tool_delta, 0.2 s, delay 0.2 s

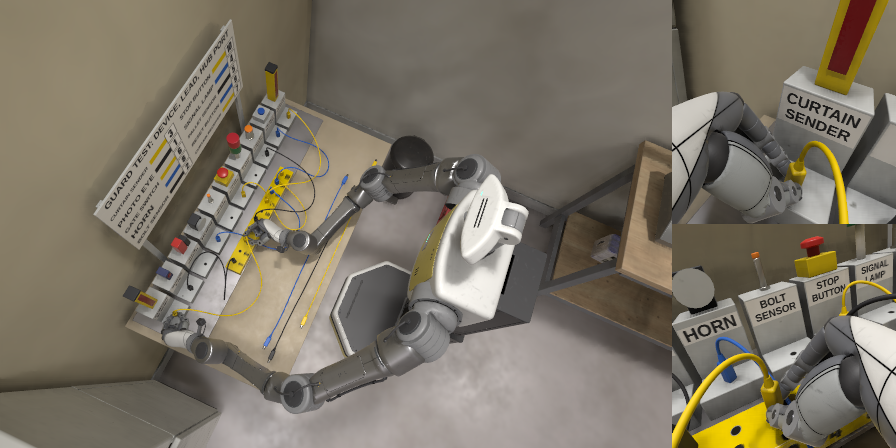R -176 1520 460, -74 63 -26, -43 -14 89, 1, tips 17 38 133, 17 62 135, 7 48 68, -11 46 61. L -403 1518 170, -22 70 68, 96 2 29, 2, tips 16 -37 134, 18 -62 135, 7 -49 68, -11 -47 60. Base. Camera 1580, 10 94 33, 99 -10 0

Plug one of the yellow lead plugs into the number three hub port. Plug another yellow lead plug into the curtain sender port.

R495500507500498500499t504531485i507467484m500500500r500499500 L497500503500499500498t504468485i506532483m500501500r500501500 B500500500
